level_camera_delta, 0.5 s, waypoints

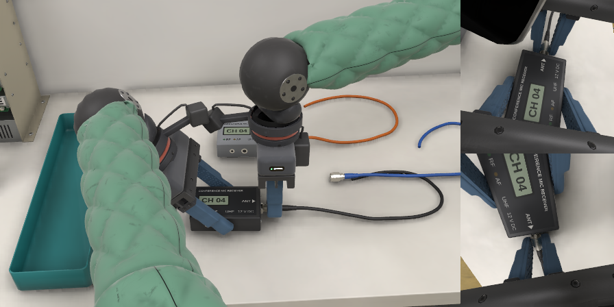R 44 574 560, 0 100 -8, 2 8 100, 14. L -29 578 561, 67 74 -1, -2 0 -100, 65. Camera 598, -2 65 76, 100 3 0

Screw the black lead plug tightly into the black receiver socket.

R500502504433501502510 L500501500500501500491
